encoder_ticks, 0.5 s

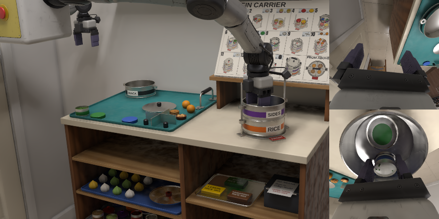R joints 77 71 -117 75 97 -52 31, 440 -602 93, 0 0 -100, -48 -88 0, 53. L joints 53 43 -50 92 64 -103 37, 559 300 238, 0 0 -100, 0 -100 0, 94. Torso joints 492. Base. Camera -860 -1215 532, 76 58 -29, 60 -80 -5
2930,2859,721,2899,3151,1460,2401,53,2654,2532,1483,3095,2772,875,2469,94,492,0,0,2048

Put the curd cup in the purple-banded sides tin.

2922,2855,721,2894,3153,1466,2405,68,2654,2532,1483,3095,2773,875,2469,94,492,0,0,2048
